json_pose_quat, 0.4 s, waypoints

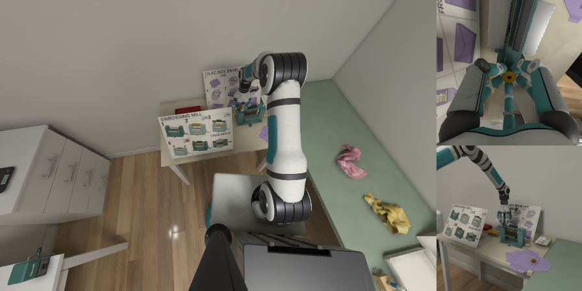R 680 81 155, 0 0 -100, -89 46 0, 27, tips 0 -21 146, 20 -7 145, 12 18 146, -13 17 145, -21 -6 145. Base. Camera 6 191 921, 44 3 -90, 6 -100 0
{"arm": {"position": [0.680, 0.081, 0.155], "rotation": [0.000, -0.517, 0.856, -0.003], "gripper": 0.027, "thumb": [0.000, -0.021, 0.146], "index": [0.020, -0.007, 0.145], "middle": [0.012, 0.018, 0.146], "ring": [-0.013, 0.017, 0.145], "little": [-0.021, -0.006, 0.145]}, "base": [0.000, 0.000, 0.000]}

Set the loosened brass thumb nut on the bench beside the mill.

{"arm": {"position": [0.680, 0.082, 0.154], "rotation": [-0.002, -0.111, 0.994, -0.003], "gripper": 0.040, "thumb": [0.000, -0.027, 0.147], "index": [0.027, -0.009, 0.146], "middle": [0.016, 0.023, 0.146], "ring": [-0.017, 0.022, 0.145], "little": [-0.027, -0.008, 0.146]}}
